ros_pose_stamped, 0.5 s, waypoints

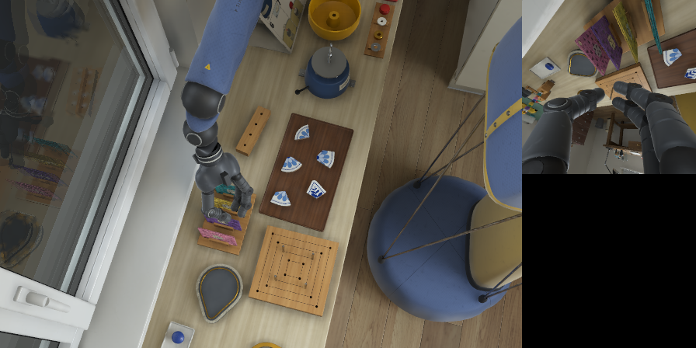R 703 202 195, -26 44 -86, -67 -72 -17, 13, tips 0 -19 177, 15 17 178, -15 17 179. Camera 506 577 1625, 9 -32 -94, -99 -15 -5
pose: {position: {x: 0.7033, y: 0.2016, z: 0.1948}, orientation: {x: -0.905, y: 0.334, z: 0.204, w: 0.167}}
gripper: {position: 0.0128}
thumb: {thumb_x: 0.0000, thumb_y: -0.0187, thumb_z: 0.1768}
index: {index_x: 0.0152, index_y: 0.0165, index_z: 0.1781}
middle: {middle_x: -0.0152, middle_y: 0.0168, middle_z: 0.1786}

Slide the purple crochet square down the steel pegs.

pose: {position: {x: 0.7321, y: 0.1984, z: 0.1694}, orientation: {x: -0.991, y: 0.118, z: 0.041, w: 0.040}}
gripper: {position: 0.0129}
thumb: {thumb_x: 0.0000, thumb_y: -0.0184, thumb_z: 0.1768}
index: {index_x: 0.0152, index_y: 0.0161, index_z: 0.1781}
middle: {middle_x: -0.0152, middle_y: 0.0162, middle_z: 0.1786}
